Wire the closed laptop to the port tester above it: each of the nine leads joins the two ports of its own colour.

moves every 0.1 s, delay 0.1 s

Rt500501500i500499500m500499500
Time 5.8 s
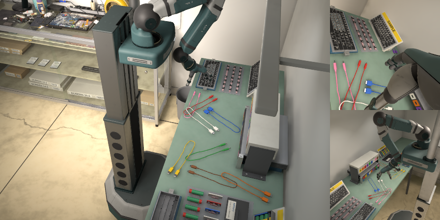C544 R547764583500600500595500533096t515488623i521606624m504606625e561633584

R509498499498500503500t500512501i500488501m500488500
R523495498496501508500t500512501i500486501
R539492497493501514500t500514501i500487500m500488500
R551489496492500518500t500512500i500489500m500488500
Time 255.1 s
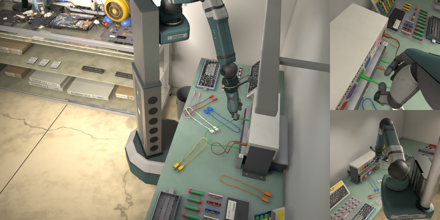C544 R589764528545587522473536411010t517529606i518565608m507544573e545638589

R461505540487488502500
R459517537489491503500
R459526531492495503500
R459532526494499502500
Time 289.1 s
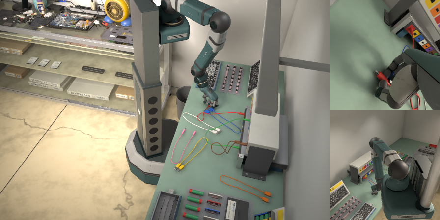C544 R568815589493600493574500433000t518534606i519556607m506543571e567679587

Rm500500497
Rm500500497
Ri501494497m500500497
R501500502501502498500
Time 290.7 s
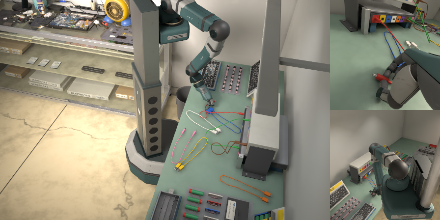C544 R573815595548587507516499401000t517535606i519556608m507544563e568693588

R500503502502511486500
R500503502501507490500
R500501501500503495500
hold
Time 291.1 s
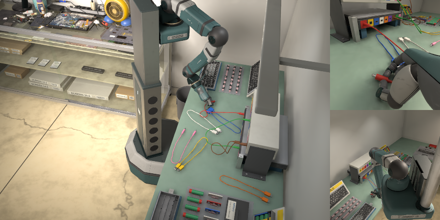C544 R573815596561579503505500400000t517535606i519556608m507544563e567699589

hold
hold
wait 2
R501498500t502507497i502493496m500501500
R501492500t502509496i502491495
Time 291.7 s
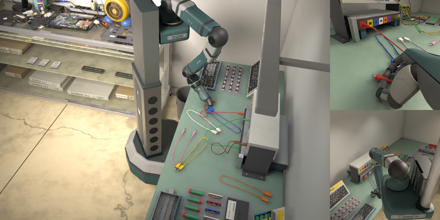C544 R573815596561579503505500400000t517535606i519556608m507544563e567699589

R500482499
R501473497t501510496i501490495
R506467487504502502500
R512464476507504503500
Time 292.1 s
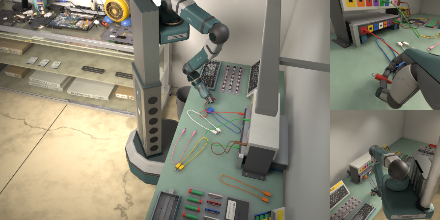C544 R574806595561579503505500400000t518535606i519555608m507545563e568687588

R516467467509505505500
R518471462511506506500
R519472459512506506500
R519473459511506506500
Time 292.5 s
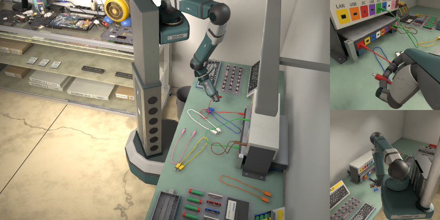C544 R581793581556583510496515401000t518535606i519555608m507545563e562658589

R519473459511506506500
R518473459512506506500
R518474459511505506500
R518474459511505506500
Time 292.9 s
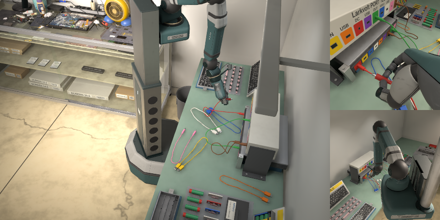C544 R589782564550584520486530406000t518535606i519555608m507545563e556642593

R518476459511505506500
R518480461511505506500
R517492471508503505500
R515505482504500503500
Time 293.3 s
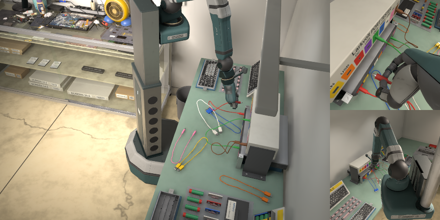C544 R598772547544585530476544413000t518535606i519555608m507545563e554640593

R511512491
R507513496
R504508499
R501503500500500500500
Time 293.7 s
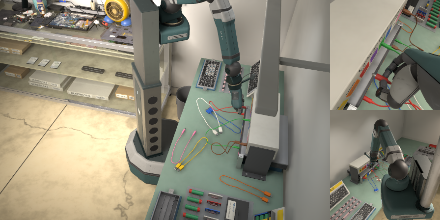C544 R602777544543585532476544414000t518535606i519555608m507545563e556645591

hold
hold
hold
hold
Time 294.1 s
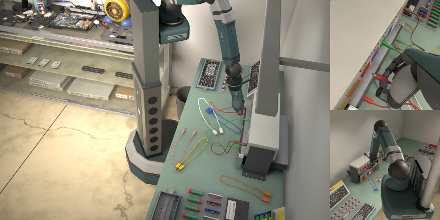C544 R602777544543585532476545414000t518535606i519555608m507545563e556645591

hold
hold
R502500500
R504500499500501500500
R506500499501501500500
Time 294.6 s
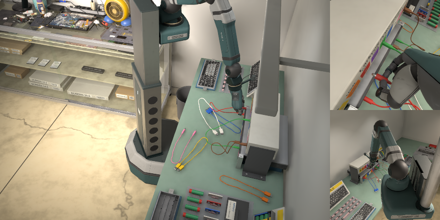C544 R603777544543584532476545414000t518535606i519555608m507545563e557646591

R508500498
R507500498
R506500498
R505500499
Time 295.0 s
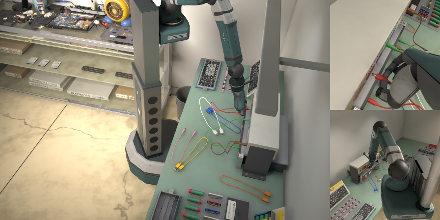C544 R606777543543584532475546414000t518535606i519555608m507545563e558647591

R504500499
R503499499500500500500
hold
Rt503510495
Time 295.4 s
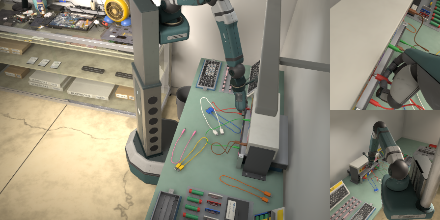C544 R606777543543584533475546415000t517535606i519555608m507545563e558647591

hold
hold
hold
R502500498
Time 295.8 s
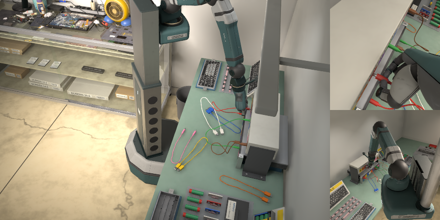C544 R606777543543584533475546415000t518535606i519555608m507545563e558647591

hold
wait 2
R503499498t503516491i503485490
R506499498t504523485i505479484
R507499498
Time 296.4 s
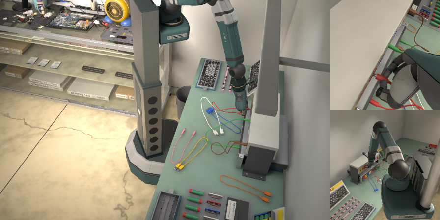C544 R607777543543584533475546415000t517536606i519556608m507545563e558648591

R507499498t504523484i505478483
R508499497
R510499496t505523485
R511499496
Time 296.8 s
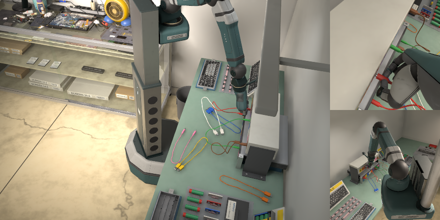C544 R608777543544584533475546415000t517536606i519556608m507545563e559648591

R510500496500500500500
hold
hold
hold
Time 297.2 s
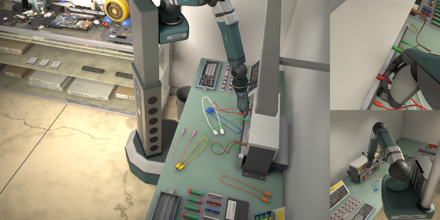C544 R609777543544584533475547415000t517536606i519556608m507545563e559649591

hold
R507499497t503518489i504482488
R505499497t501506497i501493497
R503499498t500499500i500501500
R501499499t501497501i500503500
